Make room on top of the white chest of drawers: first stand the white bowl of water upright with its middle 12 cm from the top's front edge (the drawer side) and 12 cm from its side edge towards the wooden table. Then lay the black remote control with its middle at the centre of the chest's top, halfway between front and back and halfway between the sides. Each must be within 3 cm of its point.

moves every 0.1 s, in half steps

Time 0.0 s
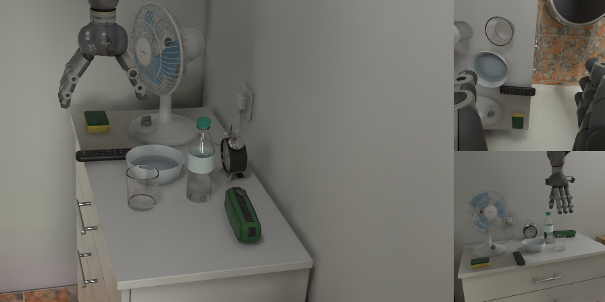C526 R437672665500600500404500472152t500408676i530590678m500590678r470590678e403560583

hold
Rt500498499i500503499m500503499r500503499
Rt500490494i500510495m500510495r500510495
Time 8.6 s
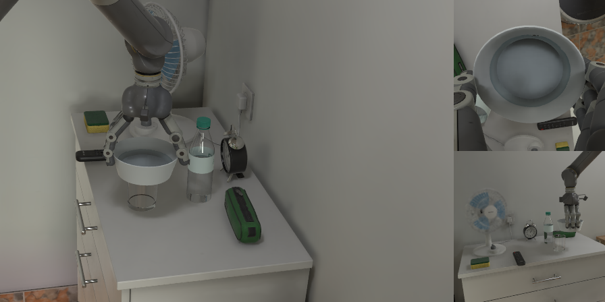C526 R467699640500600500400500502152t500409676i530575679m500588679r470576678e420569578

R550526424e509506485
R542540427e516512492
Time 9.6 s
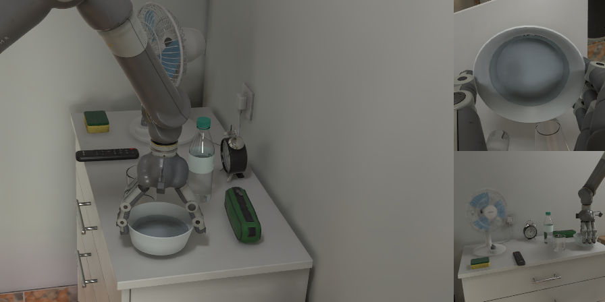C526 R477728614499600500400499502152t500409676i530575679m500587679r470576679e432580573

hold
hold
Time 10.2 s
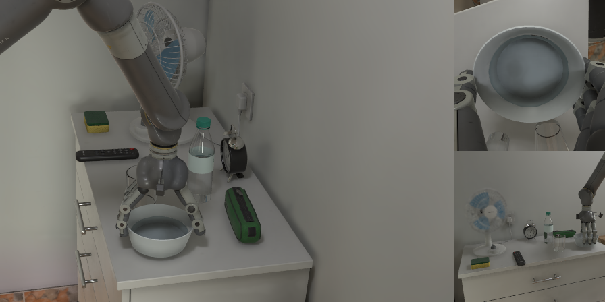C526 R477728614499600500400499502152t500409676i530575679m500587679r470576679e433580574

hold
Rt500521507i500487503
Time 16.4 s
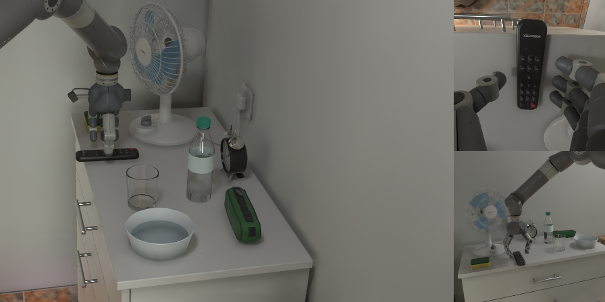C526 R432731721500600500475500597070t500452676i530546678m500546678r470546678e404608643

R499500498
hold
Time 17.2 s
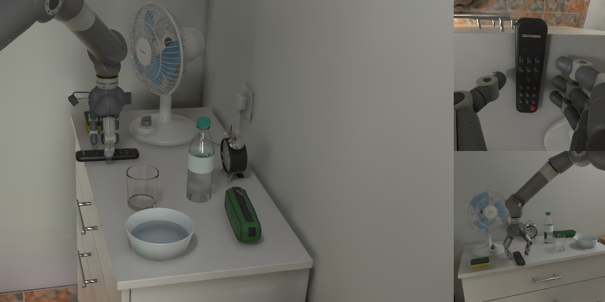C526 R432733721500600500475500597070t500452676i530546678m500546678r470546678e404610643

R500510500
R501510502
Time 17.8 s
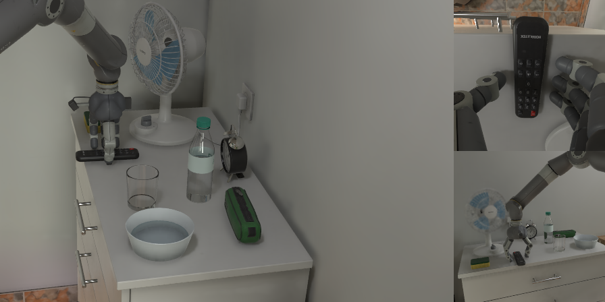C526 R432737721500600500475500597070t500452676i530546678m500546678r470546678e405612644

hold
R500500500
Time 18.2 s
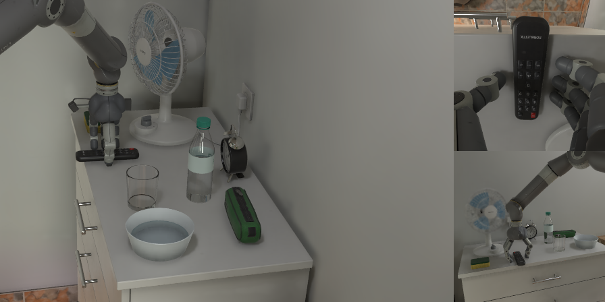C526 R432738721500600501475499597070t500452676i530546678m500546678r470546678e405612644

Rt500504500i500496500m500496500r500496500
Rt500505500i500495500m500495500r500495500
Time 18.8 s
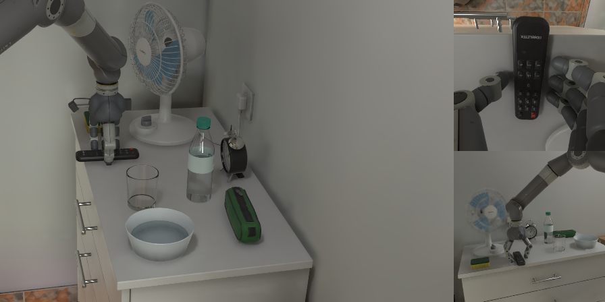C526 R432738721500600500475500597058t500457676i530540678m500539678r470539678e405612644

Rt500505500i500495500m500495500r500495500
Rt500505500i500495500m500495500r500495500
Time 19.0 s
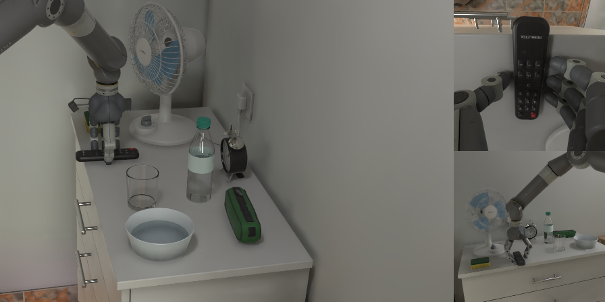C526 R432738721500600500475500597053t500460676i530537678m500536678r470537678e405612644

Rt500505500i500495500m500495500r500495500
Rt500505500i500495500m500495500r500495500
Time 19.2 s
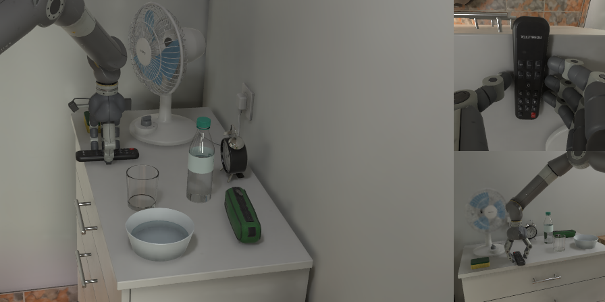C526 R432738721500600500475500597048t500462676i530534678m500533678r470534678e405612644

Rt500505500i500495500m500495500r500495500
Rt500506500i500495500m500495500r500495500
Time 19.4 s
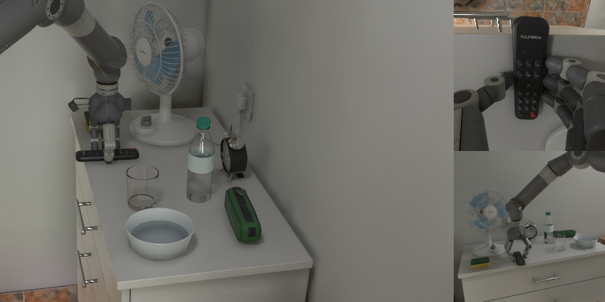C526 R432738721500600500475500597043t500464676i530531678m500531678r470531678e405612644

Rt500501500i500495500m500499500r500495500
Rt500505499i500499500m500498500r500498500
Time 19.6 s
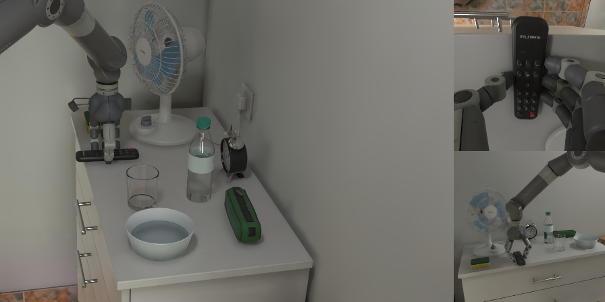C526 R432737721500600500475500597042t500464676i530529678m500530678r470529678e405612644

Rt500514496i500495498m500494498r500495498
Rt500523493i500491497m500489497r500491497
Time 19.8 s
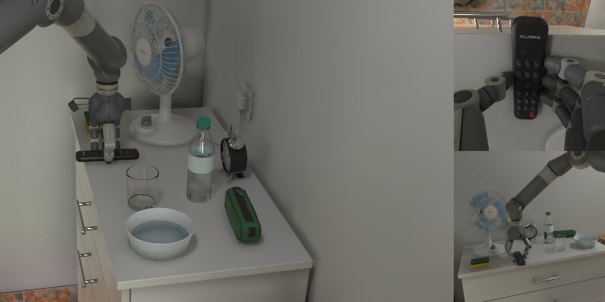C526 R432737721500600500475500597041t500464676i530529678m500529678r470529678e405612644

Rt500525492i500489497m500488497r500489497
Ri500488497m500488497r500488497
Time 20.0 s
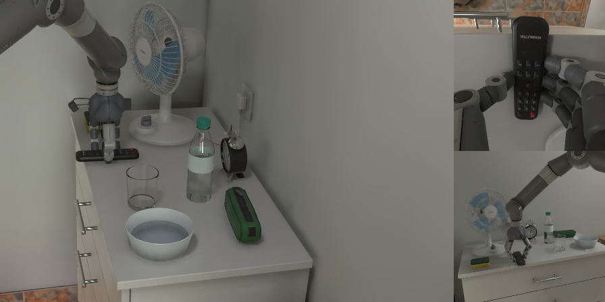C526 R432738721500600500475500597039t500466676i530529678m500529678r470529678e405612644

hold
hold
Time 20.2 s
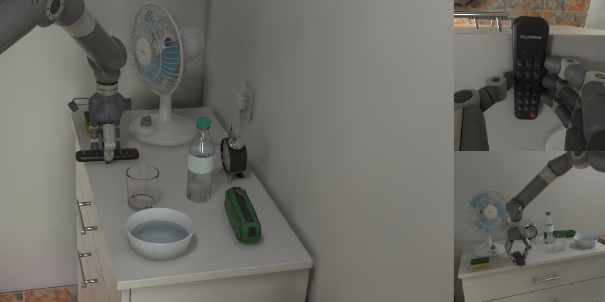C526 R432738721500600500475500597039t500466676i530529678m500529678r470529678e405612644

R505488497
R511474491
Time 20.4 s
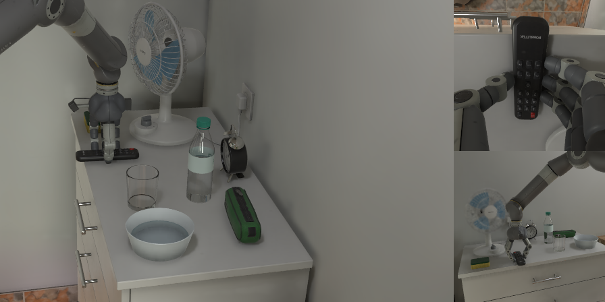C526 R433737721500600500475500597039t500466676i530529678m500529678r470529678e405612644

R529460482
R548456475
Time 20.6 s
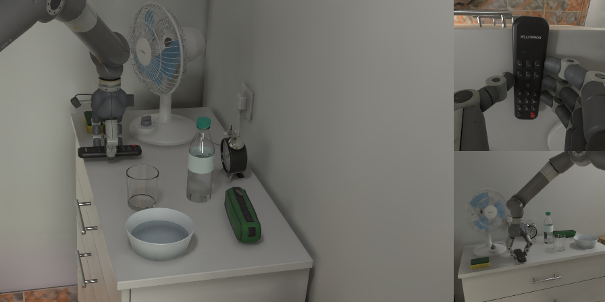C526 R435733719500600501475499597039t500466676i530529678m500529678r470529678e406608642

R570466468
R583484463498500501500
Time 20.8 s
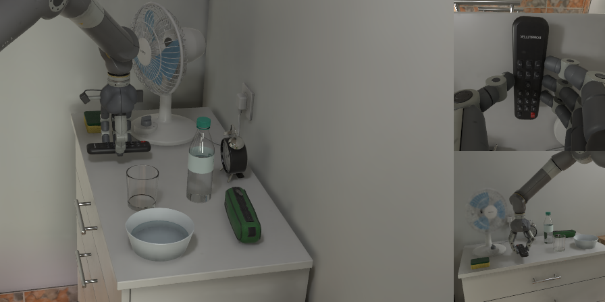C526 R443729716500600501475499597039t500466676i530529678m500529678r470529678e409606639

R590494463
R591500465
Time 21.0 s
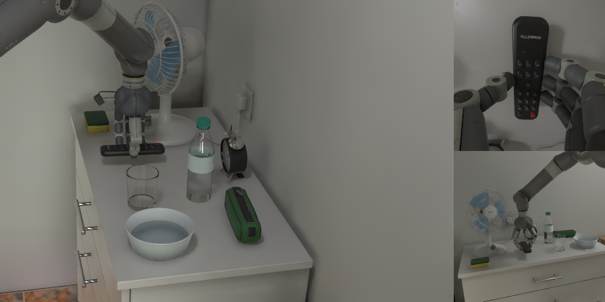C526 R453728712500600500475500597039t500466676i530529678m500529678r470529678e414608636

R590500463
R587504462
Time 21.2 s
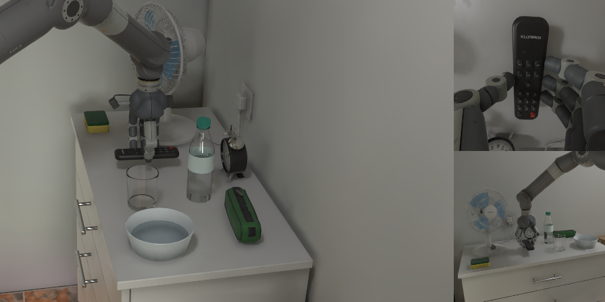C526 R463728707500600500475500597039t500466676i530529678m500529678r470529678e418610634

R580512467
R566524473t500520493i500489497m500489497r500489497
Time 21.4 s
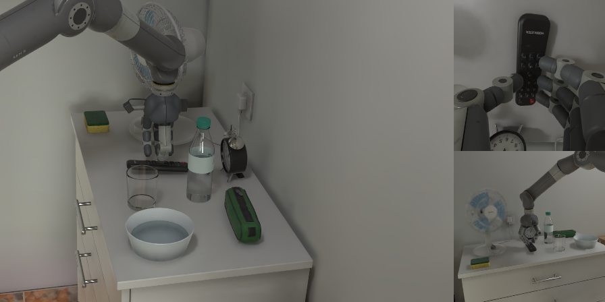C526 R472729704500600500475500597013t500483671i530520675m500520676r470520676e423614632

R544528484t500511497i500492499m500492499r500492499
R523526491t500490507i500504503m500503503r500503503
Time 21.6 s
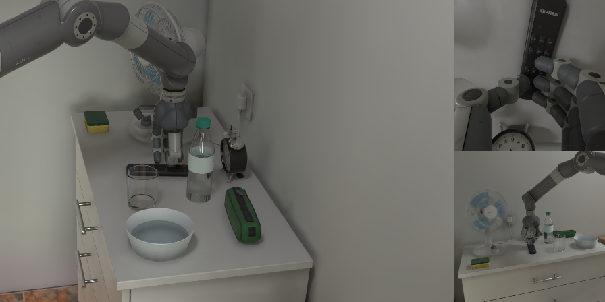C526 R478732702499600500475500597002t500490668i530515674m500515675r470516675e425618631

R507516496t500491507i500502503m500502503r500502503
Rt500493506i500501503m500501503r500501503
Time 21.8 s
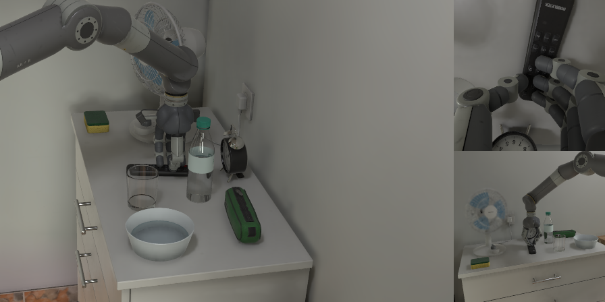C526 R479734701500600500475500597009t500484673i530517677m500517677r470517677e426619631

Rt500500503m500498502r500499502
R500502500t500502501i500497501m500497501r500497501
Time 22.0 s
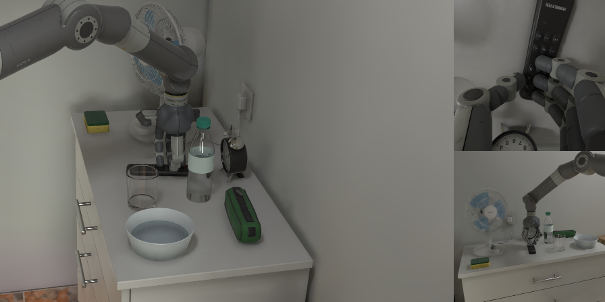C526 R479733701500600501475499597010t500482675i530516678m500516678r470516678e426619631

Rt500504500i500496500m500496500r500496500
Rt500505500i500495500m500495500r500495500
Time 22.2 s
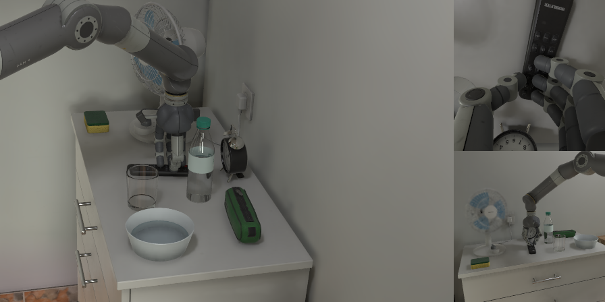C526 R479733701500600501475499597006t500484676i530515678m500514678r470514678e426619631

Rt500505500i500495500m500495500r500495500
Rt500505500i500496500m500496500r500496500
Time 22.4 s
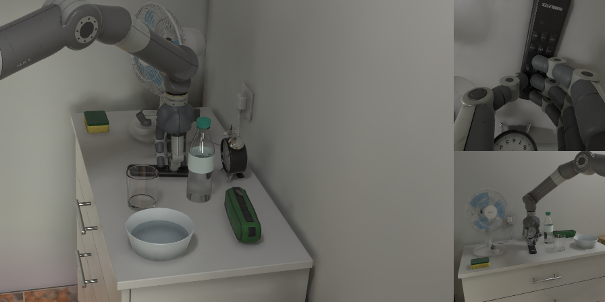C526 R479733701500600501475499597001t500486676i530512678m500511678r470511678e426619631

Rt500499500i500495500m500496500r500496500
R498500501t500494499i500507500m500508500r500508500
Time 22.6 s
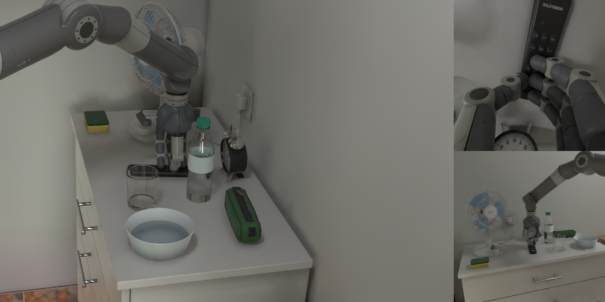C526 R479733701500600500475500597000t500487676i530509678m500509678r470508678e426619631

R496490500t500483499i500517500m500512499r500512499
R488482500500504500500t500478500i500525500m500521499r500520500
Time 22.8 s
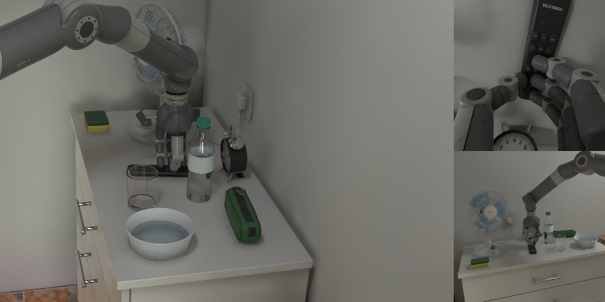C526 R479733701500600500475500597009t500481676i530515678m500514678r470514677e426618631

R473482505500512500500t500474500i500527500m500521500r500523500
R461494505500518500500t500477500i500521500m500526501r500526501
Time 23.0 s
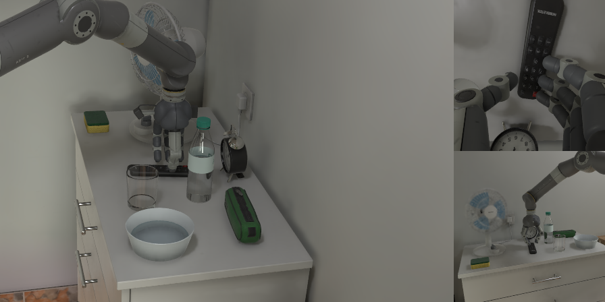C526 R476731702500600500480500598037t500467676i530532678m500527677r470527678e424615631

R461500505500518500500i500514500r500519500
R472502504498514501500
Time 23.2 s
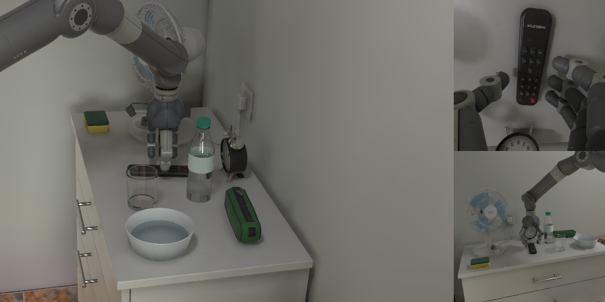C526 R472731702500600500487500599063t500455676i530543678m500542678r470541678e422613632

R485500502r500505500
R496500500500502500500
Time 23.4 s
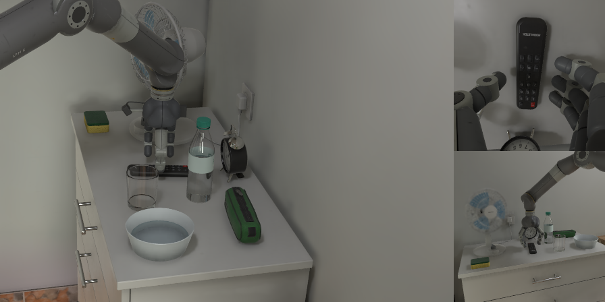C526 R470731702500600500490500599069t500452676i530545678m500545678r470545678e421612633

Ri500501500
hold
